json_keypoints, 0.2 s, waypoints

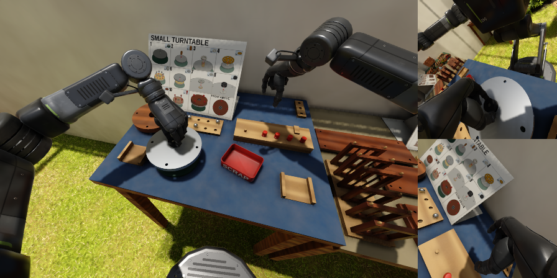R 641 -153 151, 0 0 -100, 96 29 0, 48, tips 15 4 125, 15 89 125, 7 44 74, -10 40 66, -22 39 59. L 459 157 92, 0 0 -100, 59 81 0, 13, tips 15 -27 124, 15 -67 125, 7 -43 71, -10 -40 64, -21 -39 58. Base. Head 6 40. Camera 157 8 465, 65 8 -76, 10 -100 -2
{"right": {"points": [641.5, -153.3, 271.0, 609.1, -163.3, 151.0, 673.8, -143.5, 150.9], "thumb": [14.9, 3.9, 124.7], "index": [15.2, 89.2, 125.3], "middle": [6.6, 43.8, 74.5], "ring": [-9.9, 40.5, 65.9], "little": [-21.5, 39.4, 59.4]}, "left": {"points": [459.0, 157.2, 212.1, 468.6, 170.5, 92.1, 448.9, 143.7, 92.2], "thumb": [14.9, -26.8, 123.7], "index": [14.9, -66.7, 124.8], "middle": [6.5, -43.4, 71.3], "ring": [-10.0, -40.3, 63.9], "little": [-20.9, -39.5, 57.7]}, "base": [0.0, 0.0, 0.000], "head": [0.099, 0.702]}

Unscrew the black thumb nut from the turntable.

{"right": {"points": [641.3, -153.2, 271.2, 608.9, -163.2, 151.2, 673.6, -143.4, 151.2], "thumb": [15.2, 4.5, 124.6], "index": [15.3, 89.1, 125.2], "middle": [6.6, 43.8, 74.6], "ring": [-9.9, 40.5, 66.0], "little": [-21.3, 39.4, 59.1]}, "left": {"points": [459.1, 158.0, 212.0, 464.3, 166.3, 92.0, 453.2, 149.6, 92.0], "thumb": [19.1, -59.0, 111.2], "index": [21.0, -35.1, 111.3], "middle": [6.5, -43.4, 68.3], "ring": [-10.0, -40.3, 60.8], "little": [-20.2, -38.9, 55.8]}, "base": [0.0, 0.1, 0.000]}
